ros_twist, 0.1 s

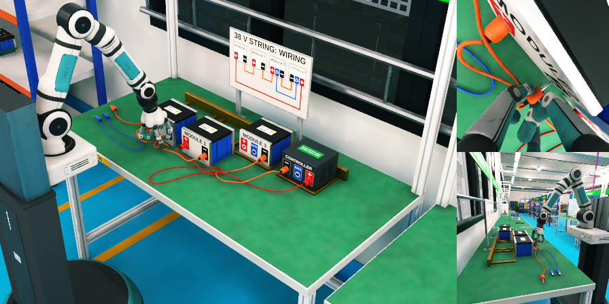R 507 -35 54, 25 0 -97, -6 -100 -1, 21, tips 0 -9 149, -17 8 92, 10 20 146, -12 21 149, -26 -8 108. Base. Camera -843 -1760 1394, 60 59 -54, 71 -71 1

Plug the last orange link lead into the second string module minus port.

twist: {linear: {x: 0.025, y: -0.002, z: 0.000}, angular: {x: 0.00, y: 0.00, z: 0.00}}
gripper: {position: 0.006}
thumb: {thumb_x: 0.000, thumb_y: 0.000, thumb_z: 0.000}
index: {index_x: 0.000, index_y: 0.000, index_z: 0.000}
middle: {middle_x: 0.000, middle_y: 0.000, middle_z: 0.000}
ring: {ring_x: 0.000, ring_y: 0.000, ring_z: 0.000}
little: {little_x: 0.000, little_y: 0.000, little_z: 0.000}
cmd_vel: {linear: {x: 0.000, y: 0.000}, angular: {z: 0.00}}
